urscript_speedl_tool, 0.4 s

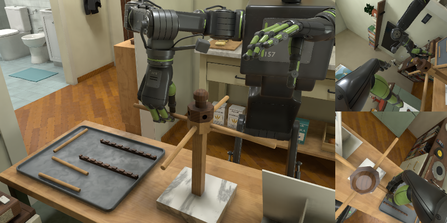R -3 348 655, 23 86 45, -43 51 -75, 8, tips 15 35 125, 24 57 126, 6 57 126, -11 43 57, -22 42 52. L 208 205 572, -49 76 -43, 83 56 6, 96, tips 15 12 123, 21 -106 124, 4 -106 125, -13 -107 122, -28 -104 102. Base. Camera 1430, -1 46 89, 100 3 0

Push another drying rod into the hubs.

speedl(in_tool([0.007, 0.002, 0.000, 0.00, 0.00, 0.00]), a=5) # right
rq_move(255) # right
set_thumb([0.000, 0.000, 0.000]) # right
set_index([0.000, 0.000, 0.000]) # right
set_middle([0.000, 0.000, 0.000]) # right
set_ring([0.000, 0.000, 0.000]) # right
set_little([0.000, 0.000, 0.000]) # right
speedl(in_tool([0.000, 0.000, 0.000, 0.00, 0.00, 0.00]), a=5) # left
rq_move(0) # left
set_thumb([0.000, 0.000, 0.000]) # left
set_index([0.000, 0.000, 0.000]) # left
set_middle([0.000, 0.000, 0.000]) # left
set_ring([0.000, 0.000, 0.000]) # left
set_little([0.000, 0.000, 0.000]) # left
set_base([0.000, 0.000, 0.000])
